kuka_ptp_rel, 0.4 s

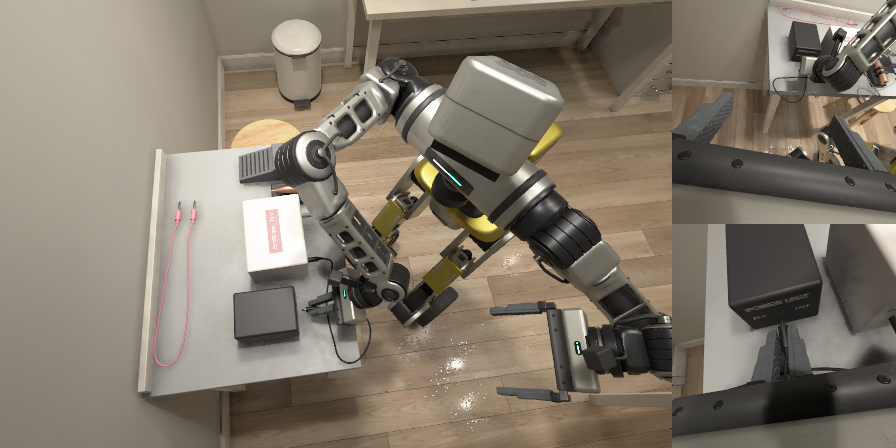R joints 104 -11 -122 98 -112 91 144, 437 2 52, 63 -39 -67, -53 -85 0, 10. L joints -27 61 79 142 -61 87 -3, 271 284 279, 57 -55 -61, -68 -73 2, 110. Torso joints 325. Base. Camera 538 161 903, -29 -31 -91, -78 63 3

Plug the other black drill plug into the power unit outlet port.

R: PTP_REL {A1 0.30, A2 1.16, A3 -0.36, A4 0.13, A5 -0.48, A6 -1.43, A7 -1.80}
R: GRIP(0.0)
